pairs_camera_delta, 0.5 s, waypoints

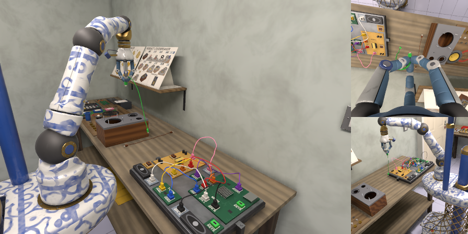R -248 -191 998, -3 94 34, -24 -33 91, 1, tips 0 -7 146, 8 6 147, -7 5 146. Base. Camera 588, 2 -94 -33

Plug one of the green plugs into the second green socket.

position x=+91 y=-32 z=-53 rotation rx=-1.4 ry=+50.4 rz=+17.6 grip=-1 thumb thumb_x=+0 thumb_y=+5 thumb_z=-3 index index_x=-7 index_y=-3 index_z=-4 middle middle_x=+3 middle_y=-2 middle_z=-2 | base forward=+0 left=+0 turn_left=+0.0
